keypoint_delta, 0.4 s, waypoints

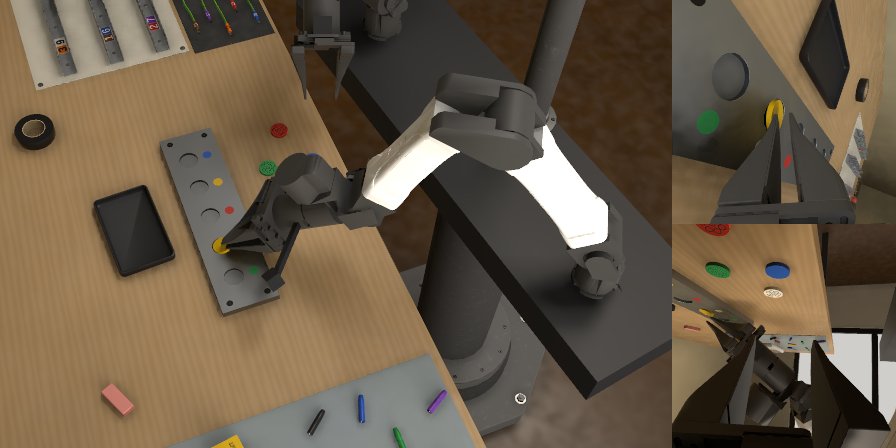R 7 1126 1008, 2 64 -76, 100 1 3, 47. L -129 1197 761, -80 56 22, -54 -83 15, 9. Camera 1231, 2 83 55, 100 -3 0

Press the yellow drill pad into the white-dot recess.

R499499499506502501497501501 L493510501502500502502500502
